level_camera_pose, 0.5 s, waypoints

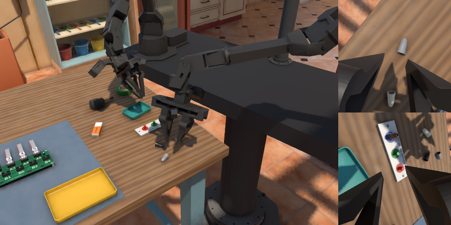R -111 483 803, 38 82 -43, 44 -57 -70, 27. L -9 518 623, -20 93 -30, -87 -2 50, 27. Camera 575, -2 57 82, 100 4 0
R472621451538582457544443430027 L498630406480593470413498550027

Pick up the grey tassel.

R464618453553566447486445418027 L495634407473589464415495553027
